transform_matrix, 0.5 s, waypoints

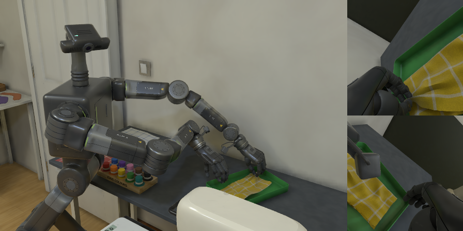R 530 51 97, 13 -7 -99, 84 -52 15, 70, tips 15 5 125, 21 89 126, 4 90 125, -12 90 121, -27 88 109. L 710 202 39, 20 16 -97, -84 54 -8, 0, tips 16 -42 122, 21 -55 125, 4 -56 125, -12 -53 122, -28 -54 109. Base. Camera 512 -1208 831, -12 93 -35, 99 13 0
right matrix: 0.522 0.843 0.129 0.530 0.853 -0.517 -0.075 0.051 0.004 0.150 -0.989 0.097; gripper: 0.070; thumb: 0.015 0.005 0.125; index: 0.021 0.089 0.126; middle: 0.004 0.090 0.125; ring: -0.012 0.090 0.121; little: -0.027 0.088 0.109
left matrix: -0.509 -0.837 0.203 0.710 -0.825 0.541 0.165 0.202 -0.248 -0.083 -0.965 0.039; gripper: 0.000; thumb: 0.016 -0.042 0.122; index: 0.021 -0.055 0.125; middle: 0.004 -0.056 0.125; ring: -0.012 -0.053 0.122; little: -0.028 -0.054 0.109
base: 0.000 0.000 0.000

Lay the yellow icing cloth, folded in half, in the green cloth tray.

right matrix: 0.522 0.843 0.129 0.529 0.853 -0.517 -0.075 0.051 0.004 0.150 -0.989 0.098; thumb: 0.015 0.004 0.125; little: -0.027 0.092 0.108
left matrix: -0.513 -0.839 0.182 0.710 -0.818 0.542 0.191 0.202 -0.259 -0.051 -0.964 0.043; thumb: 0.017 -0.050 0.120; index: 0.021 -0.051 0.123; middle: 0.004 -0.053 0.124; ring: -0.012 -0.051 0.122
